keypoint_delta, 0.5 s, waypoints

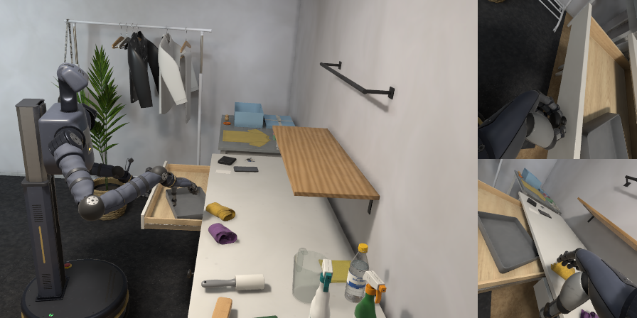R -203 828 1672, 17 97 20, 63 -26 73, 93, tips 15 -7 124, 22 101 125, 4 100 125, -12 102 122, -28 100 104. L -439 1013 2120, 94 29 -19, 7 -69 -72, 16, tips 15 -32 123, 21 -63 124, 3 -64 125, -13 -62 122, -27 -63 110. Base. Camera 1042, 2 35 94, 100 -6 0

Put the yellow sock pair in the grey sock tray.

R579505531485496482494511492t500496499i499502500m500504500r500503499l500503499 L498501503499511511501491490t503469485i499518494m501512494r500500500l500500500 B500500500
